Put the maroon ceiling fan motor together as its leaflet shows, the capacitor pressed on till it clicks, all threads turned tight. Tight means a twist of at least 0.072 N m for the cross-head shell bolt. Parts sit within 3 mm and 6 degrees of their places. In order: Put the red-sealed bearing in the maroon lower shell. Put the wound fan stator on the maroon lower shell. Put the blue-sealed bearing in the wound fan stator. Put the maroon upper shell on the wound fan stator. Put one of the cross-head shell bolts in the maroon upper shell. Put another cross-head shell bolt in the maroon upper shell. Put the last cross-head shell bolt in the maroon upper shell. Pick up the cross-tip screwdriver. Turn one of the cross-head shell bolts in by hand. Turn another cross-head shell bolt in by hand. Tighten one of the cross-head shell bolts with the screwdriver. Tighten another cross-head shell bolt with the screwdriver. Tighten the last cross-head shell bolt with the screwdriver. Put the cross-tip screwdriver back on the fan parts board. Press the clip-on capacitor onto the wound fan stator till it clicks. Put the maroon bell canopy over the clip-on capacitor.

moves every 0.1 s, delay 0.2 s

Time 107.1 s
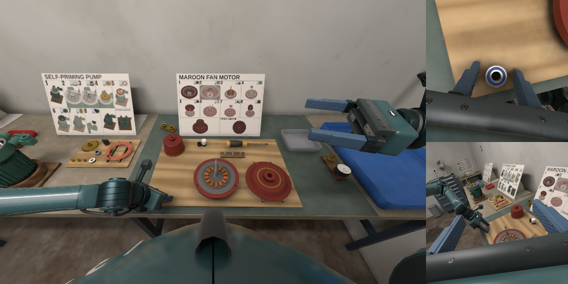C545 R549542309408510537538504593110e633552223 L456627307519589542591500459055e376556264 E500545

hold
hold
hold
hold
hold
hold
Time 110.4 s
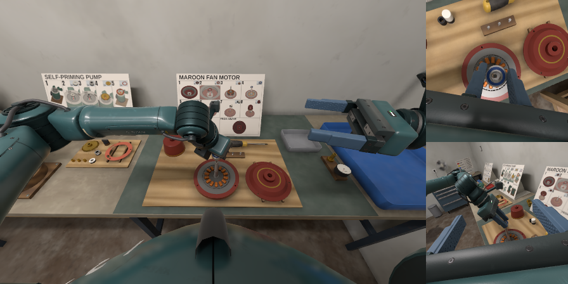C545 R549542309408509537538504593110e633552223 L505591325525589539584500445034e415545302 E500545

L500534500e500513498
L500535500e501518497
L500527499
L500513499
hold
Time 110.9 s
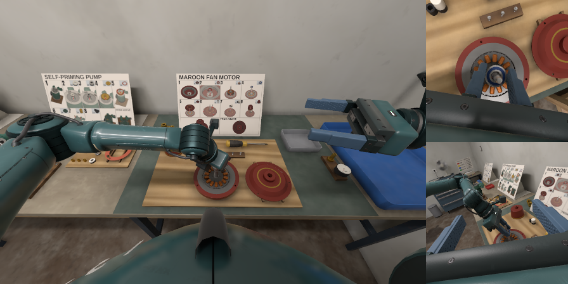C545 R549542309408510537538504593110e633552223 L505607325525589539584500445034e416552301 E500545

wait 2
L500501500
L500504500
L500508500
L500513500
L500518500
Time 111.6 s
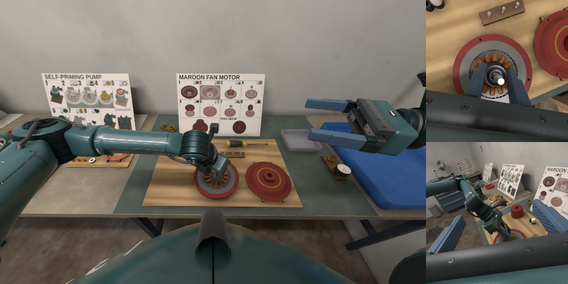C545 R549542309408509537538504593110e633552223 L505609325525589539584500445034e416553300 E500545

L500520500
L500519500
L499512500
hold
hold
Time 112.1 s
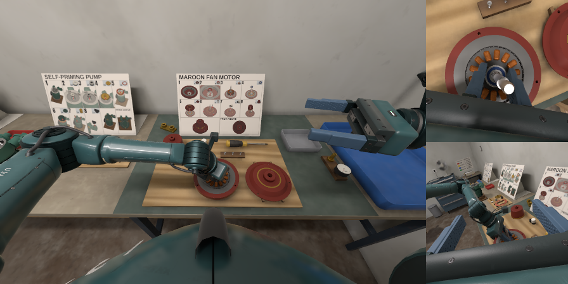C545 R549542309408510537538504593110e633552223 L505618324525589539584500445034e416559299 E500545

L500501500500500500517
hold
hold
hold
hold
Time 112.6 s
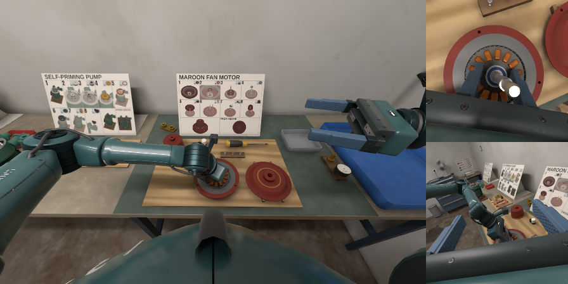C545 R549542309408510537538504593110e633552223 L505618325526588539584500445051e416559299 E500545

hold
R500501500
R501504501498500499500
R503511503494500497500e499504504
R505519505491501495500e498508505
R507526507488502493500e498510506
R509531508484503491500e498510509
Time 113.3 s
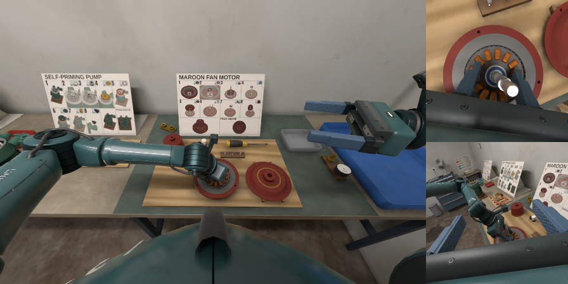C545 R550546310408514537538508592110e633553224 L505619324526588539584500445051e416559299 E500545

R512534511482505489500e499510509
R514536513482507489500e498510511
R514534513483509489500e498509511
R513529512486509490500e498507510
R512522510489508492500e498504509
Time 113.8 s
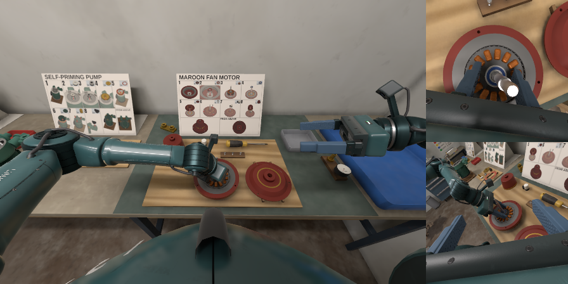C545 R556563315416541536549528583110e632559229 L505618324526588539584500445051e416559299 E500545

R509515507492506494500e499502507
R504507504e500501503
hold
R500500500
hold
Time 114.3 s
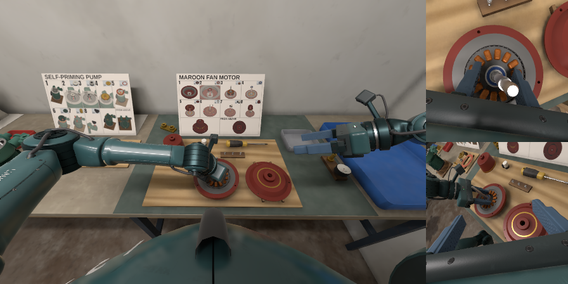C545 R560572319425555537560533572110e631560232 L505619324526588539584500445051e416559299 E500545

hold
R514501510495504497500 L500483500
R528503520489509493500 L500465500
R533503522488511492500 L501457501
R532503520490512492500 L501458500e501474506
R530504519490513491500 L502457500
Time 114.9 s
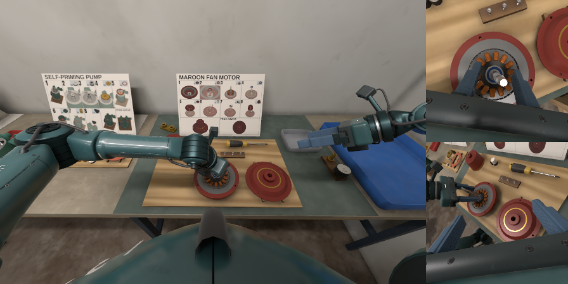C545 R570573325434565537570537561110e633551236 L505607325526588539584500445051e415553300 E500545

R527505518491514491500 L507458500500501500513
R524505516492514491500 L520465500500504500500
R523506515493514492500 L534473500500506500500
R522506514494515492500 L545485499500507500500
R520507512495515491500 L551495498501508500500
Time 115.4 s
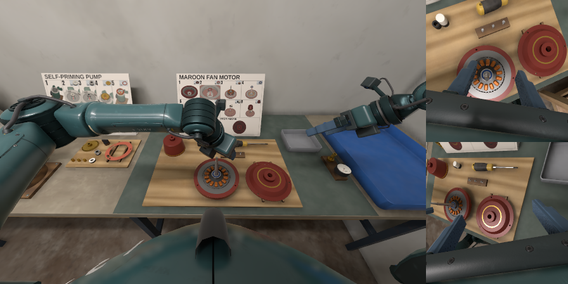C545 R584576335455580539588532535110e632553245 L513586325528588538581500441064e423541304 E500545

R518507511496515491500 L552498498501509499500
R516507510497516492500 L552500498501509499500
R514507509498516492500 L550507499501509498500
R514508508499516492500 L546517499501508499500
R512508507500516492500 L535530500501506499500
